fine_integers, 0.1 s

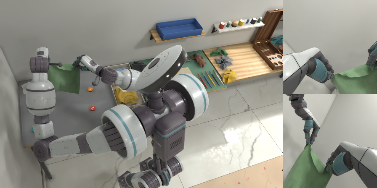R 696 107 367, 69 36 -63, 65 8 75, 0, tips 23 53 153, 31 68 156, 5 58 153. L 744 273 439, 35 -10 -93, -90 26 -36, 0, tips 20 -49 153, 30 -64 155, 4 -58 153. Base. Camera -381 511 1531, 45 -42 -78, -58 -81 10
69642,10689,36674,15720,20145,11096,0,2285,5332,15314,3116,6800,15606,537,5780,15312,74414,27282,43920,-17351,23094,-4369,0,2004,-4931,15347,2984,-6363,15523,414,-5814,15322,0,0,0

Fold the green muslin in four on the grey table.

69315,10739,35993,16496,21453,10765,52,2545,8428,13869,2871,4238,14459,668,5036,14881,74215,28374,41667,-17346,23304,-4110,0,2516,-8239,13895,2841,-3944,14405,638,-5041,14891,-7,12,-1
